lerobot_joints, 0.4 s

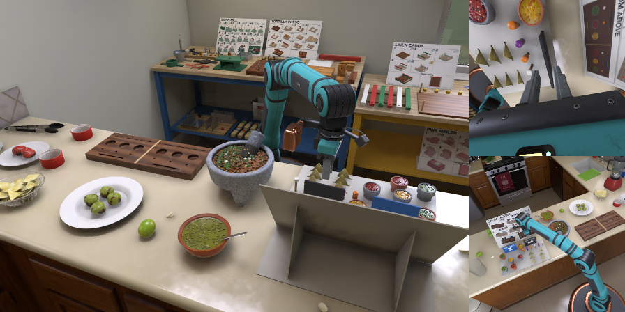R joints -52 19 65 0 96 125, 542 610 156, 0 0 -100, 96 29 0, 24. Base. Camera 1301 983 738, -60 -59 -54, -68 73 -5
{"j1.pos": -51.7, "j2.pos": 18.7, "j3.pos": 64.5, "j4.pos": 0.0, "j5.pos": 96.4, "j6.pos": 125.0, "grip.pos": 22, "forward.pos": 0.0, "left.pos": 0.0, "turn_left.pos": 0.0}

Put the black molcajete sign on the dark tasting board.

{"j1.pos": -51.4, "j2.pos": 17.4, "j3.pos": 72.5, "j4.pos": 0.0, "j5.pos": 89.8, "j6.pos": 124.7, "grip.pos": 22, "forward.pos": -0.1, "left.pos": -0.1, "turn_left.pos": 0.0}
